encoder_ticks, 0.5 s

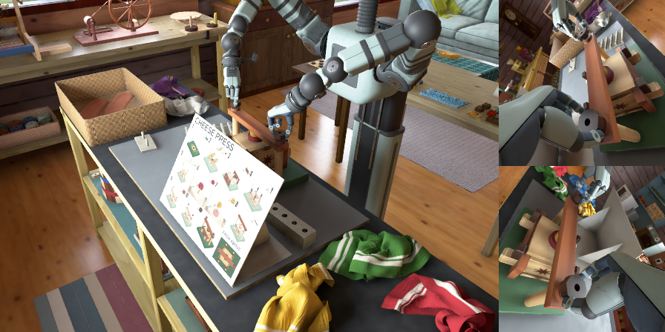R joints 147 28 20 109 2 -23 -63, 496 -134 1036, 0 0 -100, 51 86 0, 19, tips 13 18 104, 12 61 105, 5 38 53, -8 35 47. L joints 143 33 27 108 9 -26 -69, 497 135 1036, 0 -1 -100, -47 88 -1, 20, tips 16 -16 104, 12 -59 105, 5 -38 53, -9 -36 48. Torso joints 737. Base. Camera 1144 1017 1633, -44 -71 -55, -85 52 0
3717,2365,2277,3294,2068,1782,1327,19,13,18,104,12,61,105,5,38,53,-8,35,47,3681,2422,2352,3275,2148,1755,1261,20,16,-16,104,12,-59,105,5,-38,53,-9,-36,48,737,0,0,2048

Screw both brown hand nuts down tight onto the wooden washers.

3779,2165,2381,3422,2421,2063,2142,4,15,40,98,16,39,98,5,38,53,-8,35,47,3529,2262,2309,2948,1936,1204,797,4,14,-40,97,16,-38,98,5,-38,53,-9,-36,47,737,0,0,2048
